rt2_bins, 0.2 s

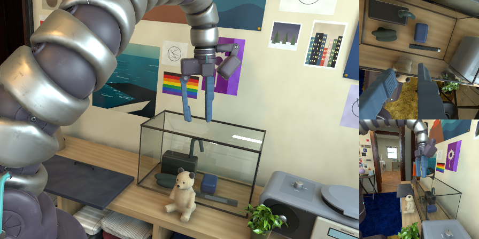R 628 -146 290, 2 -14 -99, 40 -91 14, 45. Camera -211 -338 557, 90 30 -31, 34 -93 10

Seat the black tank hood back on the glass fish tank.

0 95 160 122 111 167 170 156
